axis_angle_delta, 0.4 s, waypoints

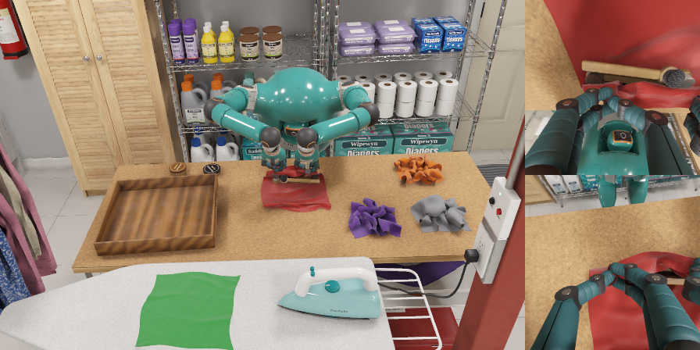R 484 -98 76, -49 2 -87, 4 100 0, 0, tips 0 -6 143, 12 5 144, -12 6 145. L 485 27 68, -48 3 -88, -4 -100 -1, 0, tips 0 2 141, 12 -8 145, -12 -2 143. Base. Camera 1967 -32 1102, -81 -6 -58, -4 100 -5

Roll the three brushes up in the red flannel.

right position: 1.8 0.0 -1.5; rotation: -0.06 1.00 0.00 4.0; thumb: 0.0 1.5 -0.8; index: 0.0 -1.3 -0.6; middle: 0.0 -1.2 -0.6
left position: 1.6 0.0 -1.3; rotation: 0.02 1.00 0.07 4.1; thumb: 0.0 -1.4 -0.8; index: 0.0 1.5 -0.7; middle: 0.0 0.9 -0.4
base: 0.0 0.0 0.0
